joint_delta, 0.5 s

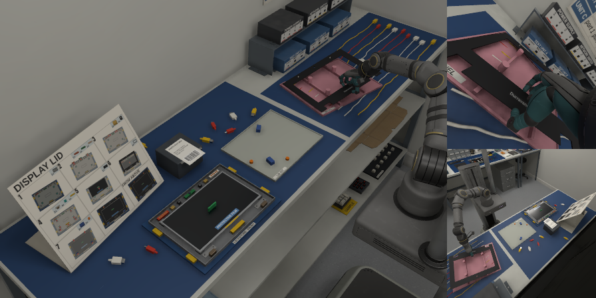R joints 72 61 49 67 -34 34 -17, 526 -381 36, 0 0 -100, 97 -25 0, 27, tips 13 12 91, 13 66 92, 5 37 58. Torso joints 537. Base. Camera -118 1131 1169, 48 -55 -68, -76 -65 0

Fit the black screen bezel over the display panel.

R516430516554518514525484t500505499i500495499m500500500 B500500500
